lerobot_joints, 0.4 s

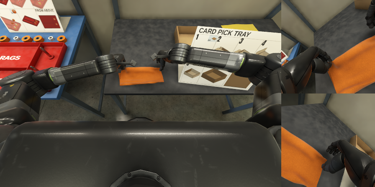R joints 71 44 -91 112 37 -64 73, 471 -119 56, -1 7 -100, 99 14 0, 48, tips 15 16 125, 21 78 126, 4 78 125, -13 79 122, -27 80 109. L joints 56 41 -78 119 21 -79 80, 449 106 58, 9 -7 -99, -100 -1 -9, 0, tips 17 -45 122, 23 -58 126, 5 -53 124, -13 -50 121, -27 -51 110. Torso joints 326. Base. Head 0 66. Camera 60 0 573, 39 0 -92, 0 -100 0
{"right_j1.pos": 70.6, "right_j2.pos": 43.7, "right_j3.pos": -90.5, "right_j4.pos": 112.1, "right_j5.pos": 36.6, "right_j6.pos": -64.2, "right_j7.pos": 73.5, "right_grip.pos": 50, "right_thumb_x.pos": 15.0, "right_thumb_y.pos": 15.6, "right_thumb_z.pos": 124.5, "right_index_x.pos": 21.0, "right_index_y.pos": 78.4, "right_index_z.pos": 125.6, "right_middle_x.pos": 4.1, "right_middle_y.pos": 78.2, "right_middle_z.pos": 125.3, "right_ring_x.pos": -12.7, "right_ring_y.pos": 79.0, "right_ring_z.pos": 122.0, "right_little_x.pos": -27.2, "right_little_y.pos": 80.1, "right_little_z.pos": 109.2, "left_j1.pos": 55.6, "left_j2.pos": 40.8, "left_j3.pos": -77.8, "left_j4.pos": 119.3, "left_j5.pos": 20.8, "left_j6.pos": -78.7, "left_j7.pos": 79.9, "left_grip.pos": 0, "left_thumb_x.pos": 17.3, "left_thumb_y.pos": -45.4, "left_thumb_z.pos": 121.8, "left_index_x.pos": 22.8, "left_index_y.pos": -57.8, "left_index_z.pos": 126.1, "left_middle_x.pos": 4.7, "left_middle_y.pos": -52.6, "left_middle_z.pos": 123.7, "left_ring_x.pos": -12.5, "left_ring_y.pos": -49.5, "left_ring_z.pos": 121.5, "left_little_x.pos": -27.2, "left_little_y.pos": -51.2, "left_little_z.pos": 109.5, "t1.pos": 325.7, "forward.pos": 0.0, "left.pos": 0.0, "turn_left.pos": 0.0, "pan.pos": 0.0, "tilt.pos": 66.0}

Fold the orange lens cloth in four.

{"right_j1.pos": 73.0, "right_j2.pos": 46.6, "right_j3.pos": -90.9, "right_j4.pos": 114.2, "right_j5.pos": 40.0, "right_j6.pos": -61.5, "right_j7.pos": 71.6, "right_grip.pos": 63, "right_thumb_x.pos": 15.0, "right_thumb_y.pos": 9.1, "right_thumb_z.pos": 124.4, "right_index_x.pos": 21.0, "right_index_y.pos": 84.5, "right_index_z.pos": 125.6, "right_middle_x.pos": 4.1, "right_middle_y.pos": 84.2, "right_middle_z.pos": 125.2, "right_ring_x.pos": -12.7, "right_ring_y.pos": 84.5, "right_ring_z.pos": 122.0, "right_little_x.pos": -27.2, "right_little_y.pos": 87.1, "right_little_z.pos": 109.2, "left_j1.pos": 63.3, "left_j2.pos": 43.2, "left_j3.pos": -74.3, "left_j4.pos": 128.5, "left_j5.pos": 27.2, "left_j6.pos": -85.0, "left_j7.pos": 78.0, "left_grip.pos": 0, "left_thumb_x.pos": 21.2, "left_thumb_y.pos": -77.9, "left_thumb_z.pos": 101.7, "left_index_x.pos": 19.8, "left_index_y.pos": -32.7, "left_index_z.pos": 114.5, "left_middle_x.pos": 5.0, "left_middle_y.pos": -44.1, "left_middle_z.pos": 119.4, "left_ring_x.pos": -12.5, "left_ring_y.pos": -49.5, "left_ring_z.pos": 121.5, "left_little_x.pos": -27.0, "left_little_y.pos": -51.2, "left_little_z.pos": 109.5, "t1.pos": 325.5, "forward.pos": 0.0, "left.pos": 0.0, "turn_left.pos": 0.0, "pan.pos": 0.1, "tilt.pos": 66.0}
